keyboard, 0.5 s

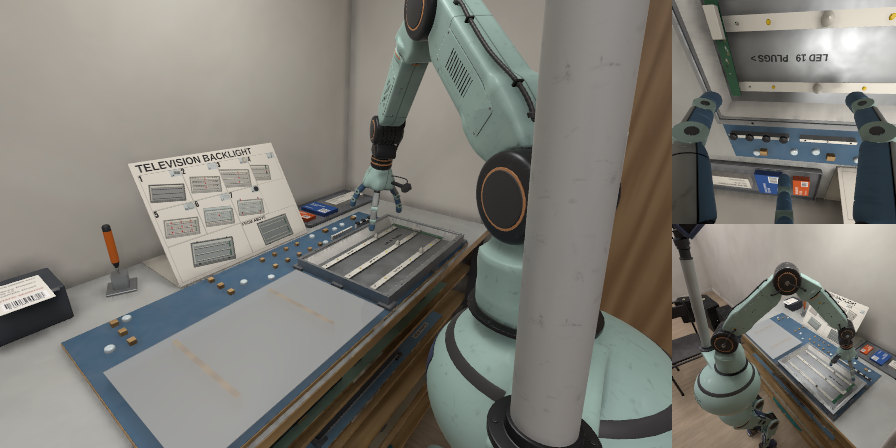R 121 360 992, -5 98 18, -94 2 -34, 142, tips 0 -82 146, 71 41 146, -70 41 147. Base. Camera 440, 1 37 93, 100 -1 0

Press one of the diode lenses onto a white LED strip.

> a109 r1 w4 i3 l4
